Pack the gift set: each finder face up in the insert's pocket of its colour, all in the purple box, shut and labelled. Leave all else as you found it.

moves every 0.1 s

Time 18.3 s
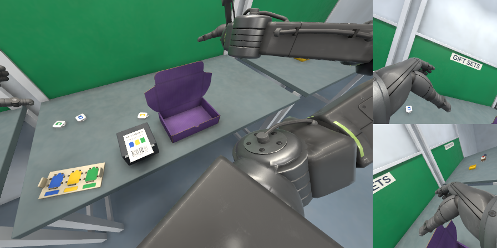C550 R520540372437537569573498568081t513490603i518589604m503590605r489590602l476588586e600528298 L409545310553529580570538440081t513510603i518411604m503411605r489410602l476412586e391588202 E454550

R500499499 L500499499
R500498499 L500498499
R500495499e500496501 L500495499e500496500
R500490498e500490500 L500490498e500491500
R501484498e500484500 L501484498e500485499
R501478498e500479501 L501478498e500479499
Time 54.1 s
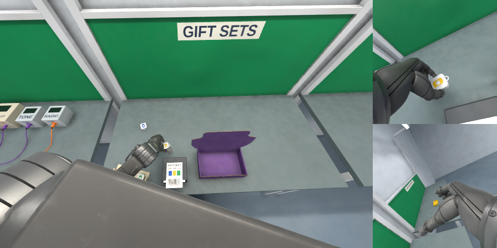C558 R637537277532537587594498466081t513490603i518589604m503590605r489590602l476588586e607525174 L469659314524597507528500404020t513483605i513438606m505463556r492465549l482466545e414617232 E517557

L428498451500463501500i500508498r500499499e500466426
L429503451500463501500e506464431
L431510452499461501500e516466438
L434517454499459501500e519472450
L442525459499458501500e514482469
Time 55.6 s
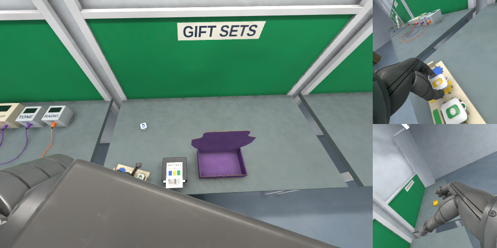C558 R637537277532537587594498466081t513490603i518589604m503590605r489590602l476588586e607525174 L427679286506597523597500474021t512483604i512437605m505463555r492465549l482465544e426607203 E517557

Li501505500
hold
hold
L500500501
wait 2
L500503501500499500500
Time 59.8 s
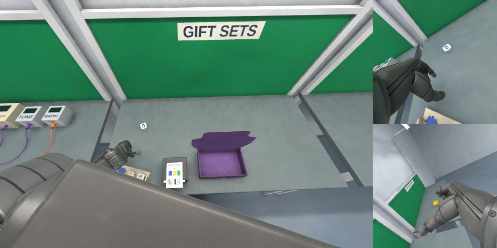C558 R637537277532537587594498466081t513490603i518589604m503590605r489590602l476588586e607525173 L430669315506600503537501407025t512487604i513435605m505463562r492466556l482467550e393600233 E517557

L503497543498542507500
L503498543498543507500
L503500543499543507500
L503501543500542507500
L502501542502542506500
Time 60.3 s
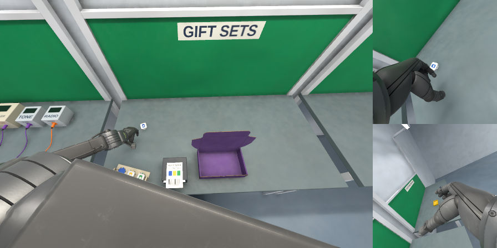C558 R637537277532537587594498466081t513490603i518589604m503590605r489590602l476588586e607525173 L431669332496600500478499403025t512487604i513435605m505463562r492466556l482467550e384588259 E517557

L502502542503542506500
L501503541504541506500
L501504539504539505500
L501504536504537505500
L500503533505533504500
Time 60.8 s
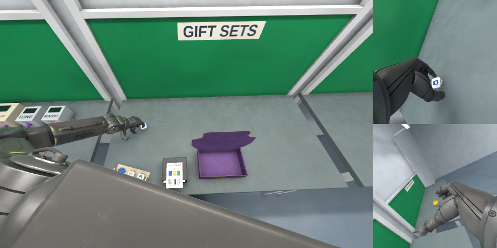C558 R637537277532537587594498466081t513490603i518589604m503590605r489590602l476588586e607525173 L432671347490599508429499429025t512487604i513435605m505463562r492466556l482467550e386580280 E517557

L499502531505529504500
L500503529505526503500
L501503525505524502500
L503503521504523501500
L502503514503517500500
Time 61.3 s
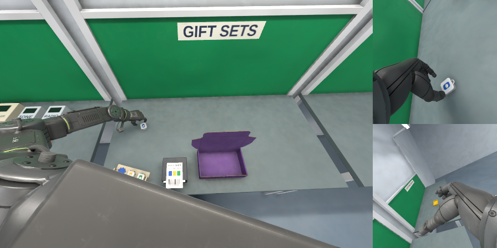C558 R637537277532537587594498466081t513490603i518589604m503590605r489590602l476588586e607525173 L432672359491598517409499458025t512487604i513435605m505463562r492466556l482467550e392584288 E517557

L502502507
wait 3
L500499499
hold
hold
L500499498
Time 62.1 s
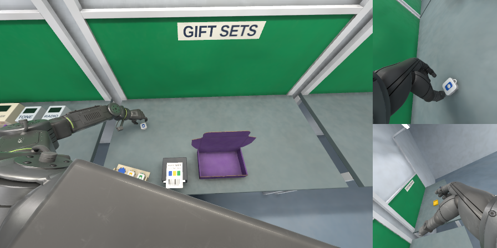C558 R637537277532537587594498466081t513490603i518589604m503590605r489590602l476588586e607525173 L432673360492598519407500463025t512487604i513435605m505463562r492466556l482467550e394586289 E517557

L500498498
hold
hold
L500499499
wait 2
L500505500t500505500i500495500
